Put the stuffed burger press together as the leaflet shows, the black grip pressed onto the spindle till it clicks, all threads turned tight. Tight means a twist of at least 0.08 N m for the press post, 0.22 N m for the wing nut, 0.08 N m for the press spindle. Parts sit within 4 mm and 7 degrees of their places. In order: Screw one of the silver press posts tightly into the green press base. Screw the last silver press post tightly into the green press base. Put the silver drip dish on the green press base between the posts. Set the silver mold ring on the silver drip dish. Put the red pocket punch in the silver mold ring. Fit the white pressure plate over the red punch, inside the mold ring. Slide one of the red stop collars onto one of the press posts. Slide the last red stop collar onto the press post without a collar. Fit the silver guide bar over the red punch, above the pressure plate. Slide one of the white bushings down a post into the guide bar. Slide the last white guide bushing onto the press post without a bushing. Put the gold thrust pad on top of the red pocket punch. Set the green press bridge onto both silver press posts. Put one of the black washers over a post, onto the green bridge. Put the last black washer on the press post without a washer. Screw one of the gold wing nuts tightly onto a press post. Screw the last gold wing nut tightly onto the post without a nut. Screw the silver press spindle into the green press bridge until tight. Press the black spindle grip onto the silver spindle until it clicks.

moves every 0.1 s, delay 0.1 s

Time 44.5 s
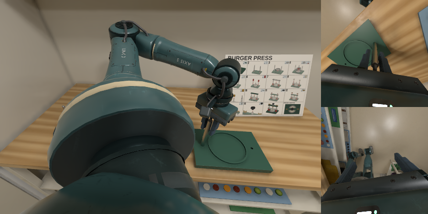C540 R590558182501600500531499405110e554501116 L543593329500600500432500573026e475526359 E572539

L500500500500444501500
L500500500500443501500
L500500500500443500500e499502500
L499500500500444500500
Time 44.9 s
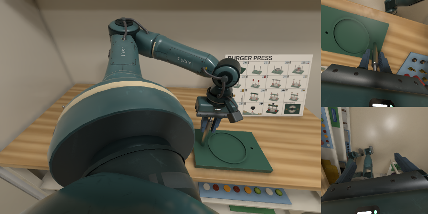C540 R590558182501600500531499405110e554501116 L543593329500600499400500495026e475525359 E572539

L499500500500444500500
L500500499500444500500
L500500499500443500500
L500500500500444500500
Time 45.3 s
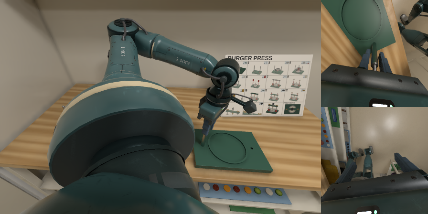C540 R590558182501600500531499405110e554501116 L543593329500600499439500421026e474525359 E572539

L501499500500444500500
L500500500500443501500e501497500
L500500500500444501500
L500500500500444500500
